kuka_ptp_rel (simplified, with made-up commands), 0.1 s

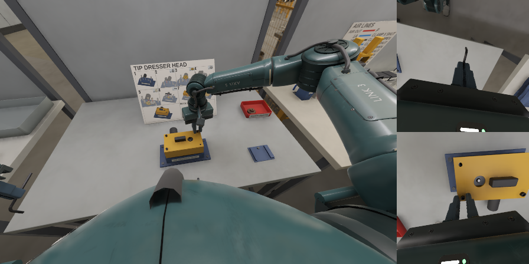R joints 95 22 -111 90 -85 70 -124, 478 -74 963, 0 1 -100, -18 98 1, 16. L joints 90 103 -89 129 -89 91 -154, 276 423 1048, 0 0 -100, -1 100 0, 4. Torso joints 474. Base. Head -10 50. Camera 105 -13 1398, 63 -11 -77, -17 -99 0

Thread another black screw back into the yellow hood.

R: PTP_REL {A1 0.03, A2 0.09, A3 0.09, A4 0.31, A5 -0.31, A6 -0.02, A7 -11.35}
L: PTP_REL {A1 0.04, A2 0.05, A3 0.05, A4 0.00, A5 0.06, A6 0.06, A7 -0.04}
L: GRIP(0.2)
